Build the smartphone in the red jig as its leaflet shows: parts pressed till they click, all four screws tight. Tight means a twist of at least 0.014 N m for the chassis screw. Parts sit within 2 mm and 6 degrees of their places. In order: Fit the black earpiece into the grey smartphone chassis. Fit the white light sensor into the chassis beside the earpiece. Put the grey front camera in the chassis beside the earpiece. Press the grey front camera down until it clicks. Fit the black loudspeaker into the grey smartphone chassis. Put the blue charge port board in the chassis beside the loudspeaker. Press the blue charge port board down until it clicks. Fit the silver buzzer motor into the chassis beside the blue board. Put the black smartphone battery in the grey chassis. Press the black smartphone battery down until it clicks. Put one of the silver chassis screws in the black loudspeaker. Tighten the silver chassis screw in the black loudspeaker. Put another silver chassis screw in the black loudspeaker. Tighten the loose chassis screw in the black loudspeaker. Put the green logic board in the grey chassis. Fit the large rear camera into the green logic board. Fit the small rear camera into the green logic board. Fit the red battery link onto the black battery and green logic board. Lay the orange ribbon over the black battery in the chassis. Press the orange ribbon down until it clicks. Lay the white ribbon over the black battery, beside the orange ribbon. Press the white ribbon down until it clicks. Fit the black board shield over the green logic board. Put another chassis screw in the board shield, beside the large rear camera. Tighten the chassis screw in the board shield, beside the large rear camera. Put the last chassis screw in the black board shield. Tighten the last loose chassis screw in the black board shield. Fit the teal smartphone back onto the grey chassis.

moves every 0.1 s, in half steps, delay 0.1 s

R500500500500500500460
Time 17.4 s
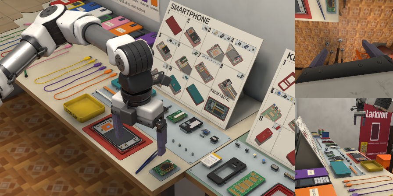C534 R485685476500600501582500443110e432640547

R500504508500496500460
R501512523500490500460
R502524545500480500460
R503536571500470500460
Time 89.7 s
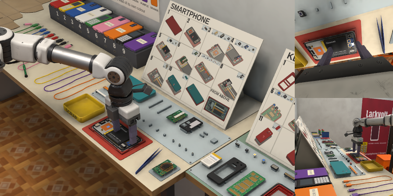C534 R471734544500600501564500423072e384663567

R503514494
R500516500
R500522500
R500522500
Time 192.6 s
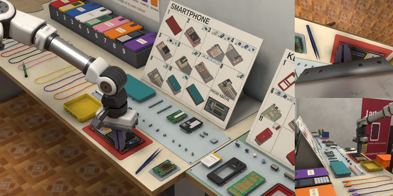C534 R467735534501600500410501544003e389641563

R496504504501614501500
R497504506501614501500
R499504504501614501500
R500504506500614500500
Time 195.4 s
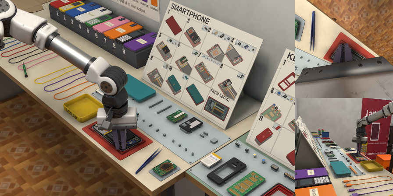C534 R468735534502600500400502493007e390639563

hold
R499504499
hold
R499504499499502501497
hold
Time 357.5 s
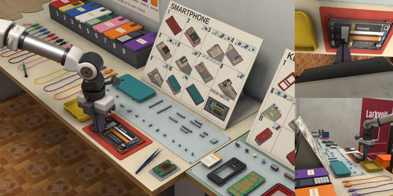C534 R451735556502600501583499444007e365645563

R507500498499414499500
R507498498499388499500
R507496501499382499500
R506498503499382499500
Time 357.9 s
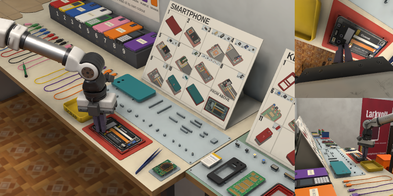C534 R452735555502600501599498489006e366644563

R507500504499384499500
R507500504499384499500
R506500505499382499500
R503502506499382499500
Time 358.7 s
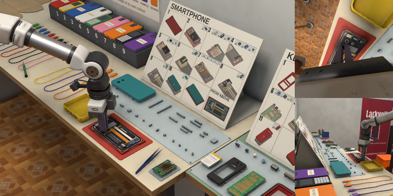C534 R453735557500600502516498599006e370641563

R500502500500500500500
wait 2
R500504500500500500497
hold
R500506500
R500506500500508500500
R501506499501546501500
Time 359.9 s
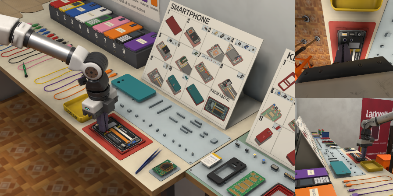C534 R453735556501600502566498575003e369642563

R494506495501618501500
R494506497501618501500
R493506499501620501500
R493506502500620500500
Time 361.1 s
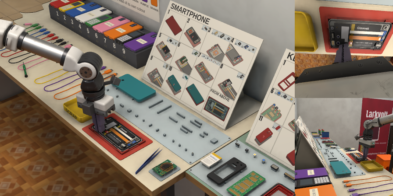C534 R450735556503600501583498444003e364645563

hold
hold
hold
hold
hold
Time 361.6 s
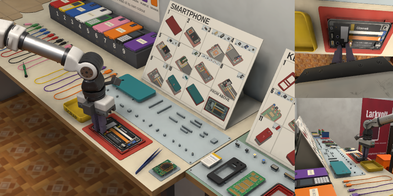C534 R451735555502600500583498444013e365645563

R503498500500460500497
R506496500500420500500
R506496500499398499500
R507500501499396499500
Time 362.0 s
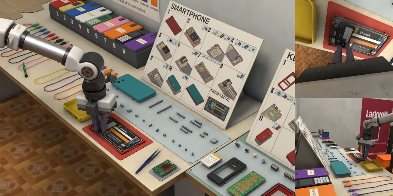C534 R451734555502600501597498476013e366645563

R507504501499396499500
R507506501499402499500
R504504501500436500500
R501502501500474500500
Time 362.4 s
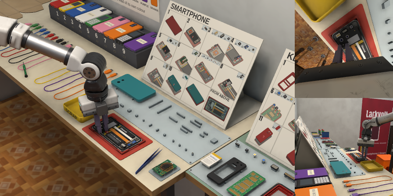C534 R452735556502600502590498543010e368643563

R500502500500496500503
R500502500
hold
hold
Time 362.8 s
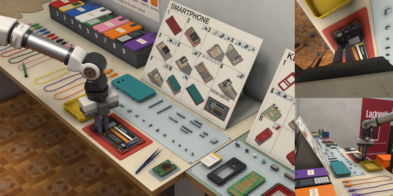C534 R453735556501600502588498547011e368643563

R500502500500500500497
hold
hold
R500504500500502500497
R500506500
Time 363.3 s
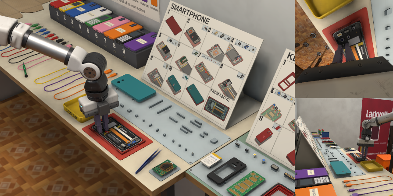C534 R453735556501600502588498548010e368643563

R500508500500502500497
hold
hold
R499508499500540500507
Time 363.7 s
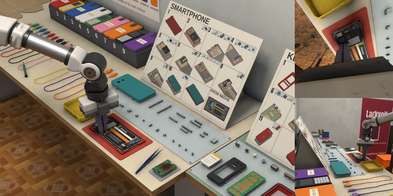C534 R453735556501600502588498547003e368643563

R496508499500580500500
R493508499500604500507
R493508499500606500500
R494508500501606501500
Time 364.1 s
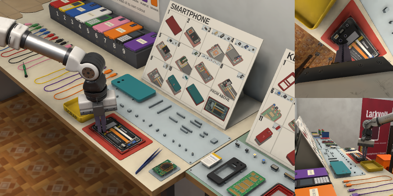C534 R452735555502600502600498506003e367644563

R494508500501598501500
R496508502499566501500
R499508499499530501500
hold
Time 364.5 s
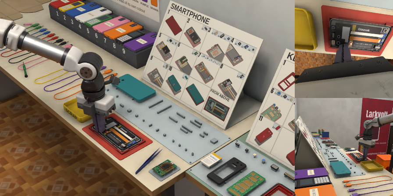C534 R451735556503600501585498447003e365645563

hold
hold
hold
R501504499499500499510
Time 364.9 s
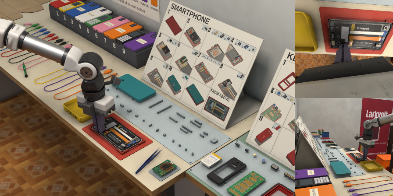C534 R450735556502600501583499444003e365645563

R501502499
hold
hold
hold
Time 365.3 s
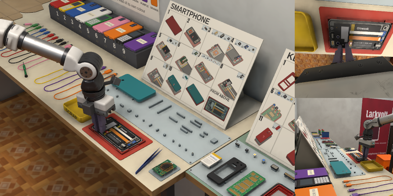C534 R451735555503600501583498444013e365645563

hold
hold
hold
R501498501499460501497
R503496500499420501500
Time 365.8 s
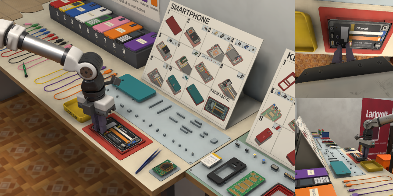C534 R451735555503600501584498445013e365645563

R507498498500398500500
R507500498499396499497
R507502501499396499500
R506504503499402499500
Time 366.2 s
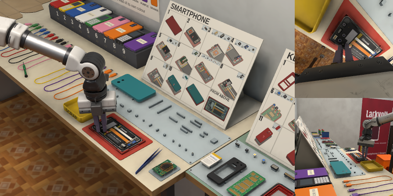C534 R452734555502600501599498511008e367643563

R504504501500436500500
hold
R501502501500496500500
hold
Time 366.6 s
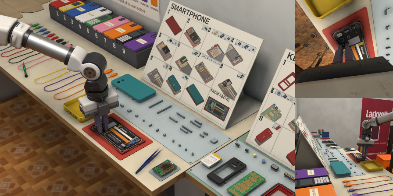C534 R453735556501600502588498547009e368642563

hold
R500504500500500500497
R500506500
R500508500
hold
R500508500500502500497
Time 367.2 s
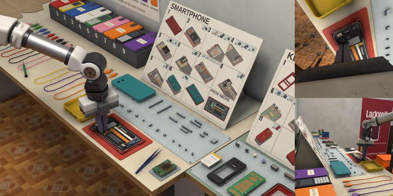C534 R453735556501600502588498548003e369643563

hold
hold
R500508500499500499507
hold
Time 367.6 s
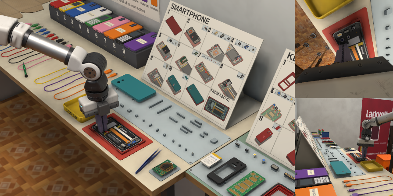C534 R453735556501600502588498547002e368643563

hold
hold
R499508499500542500500
R496508499501582501500
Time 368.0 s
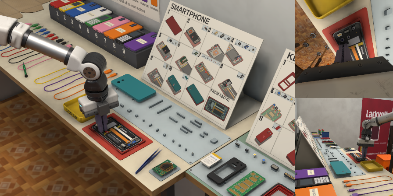C534 R453735556502600502589498546003e368643563

R493508499501604501500
R494508500501606501500
R494508500500606500500
R494508500499600501500
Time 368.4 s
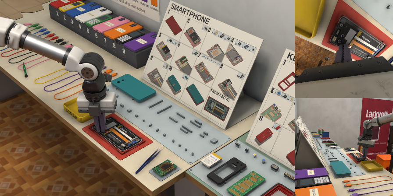C534 R451735556502600502598498479003e366644563

R497508500499566501500
hold
R500508500500506500500
hold
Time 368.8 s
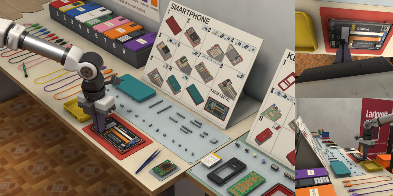C534 R451735556502600501583499445003e365645563

hold
R500504497499502501510
R500502497
hold
R501502499499500499500
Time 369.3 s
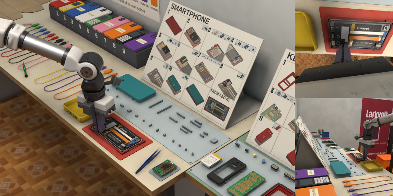C534 R450735556502600501583499444003e365644563

hold
hold
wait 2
R499498501
R499492501
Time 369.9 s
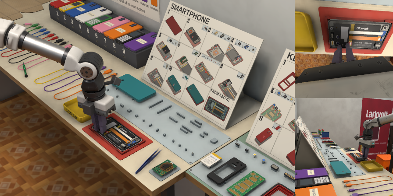C534 R451735555503600500583498444013e365645563

R501482501
R510474495500496500500
R536476484500484500500
R567484471500470500500
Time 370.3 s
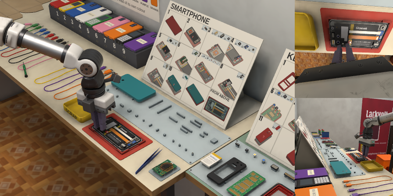C534 R451732555503600500583498445013e365643562

R590492463499460501500
R600496458499454501500
R603498458497452500500
R604500457497452500500
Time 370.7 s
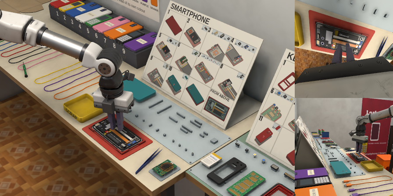C534 R467729549501600500595499467013e382643564

R603500458499454499500
R604500457500454500500
R603498458500452500500
R603498458499452501500
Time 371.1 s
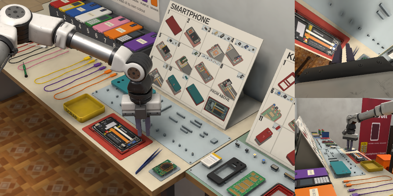C534 R490729539501600500600499504013e409646560

R603498458499454499500
R601500457499454499500
R596506460500456500500
R582512466500462500500
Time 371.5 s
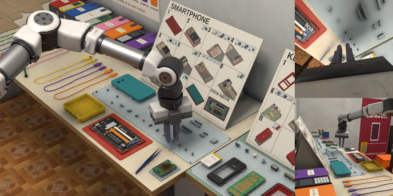C534 R508729532501600499595500532013e423648555

R551522479500476500500
R521528492
R504520501
hold
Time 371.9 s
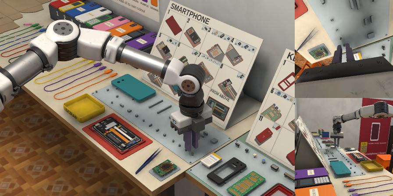C534 R520733527500600499587501549013e435652548

hold
hold
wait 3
R499506499500502500494
R497512500500504500500
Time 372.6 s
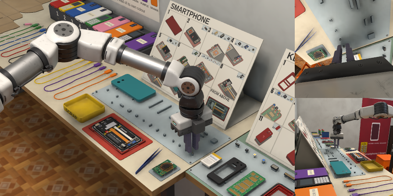C534 R520734527500600499587500549013e435652549

R497512500
hold
hold
hold
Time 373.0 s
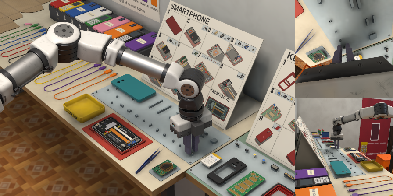C534 R519735527500600499588500547013e435653549

hold
hold
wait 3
R500504500500498500500
R500508500500496500500
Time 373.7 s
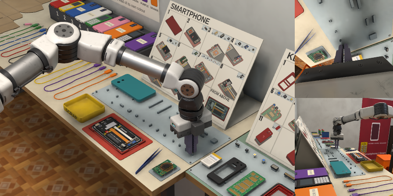C534 R519735527500600499588500547004e435653549

R500510500
R500510500
R500512500
hold
